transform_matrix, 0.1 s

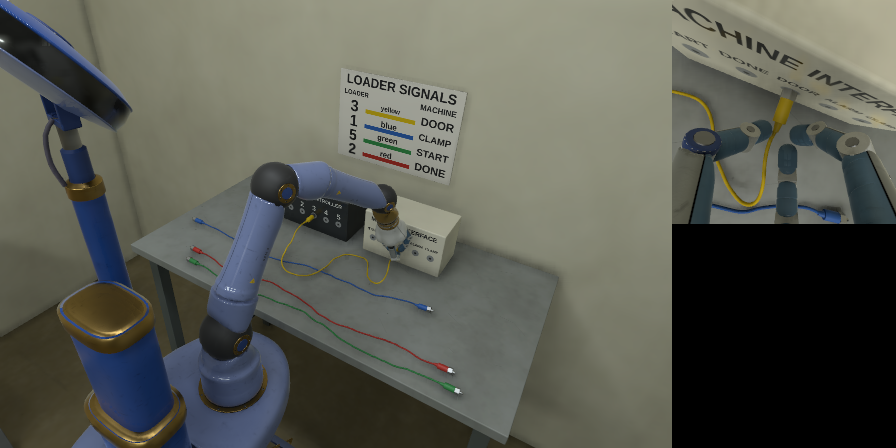R 602 -151 84, 44 -5 -90, -11 -99 0, 16, tips 0 -21 145, 11 8 144, -9 9 142. Base. Camera -400 -539 874, 72 43 -55, 53 -85 3
matrix: 0.891 -0.113 0.440 0.602 -0.102 -0.994 -0.049 -0.151 0.443 -0.001 -0.897 0.084; gripper: 0.016; thumb: 0.000 -0.021 0.145; index: 0.011 0.008 0.144; middle: -0.009 0.009 0.142
base: 0.000 0.000 0.000

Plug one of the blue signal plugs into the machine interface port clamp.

matrix: 0.877 -0.228 0.423 0.588 -0.203 -0.974 -0.106 -0.156 0.436 0.007 -0.900 0.100; gripper: 0.033; thumb: 0.000 -0.026 0.146; index: 0.021 0.013 0.146; middle: -0.021 0.013 0.146
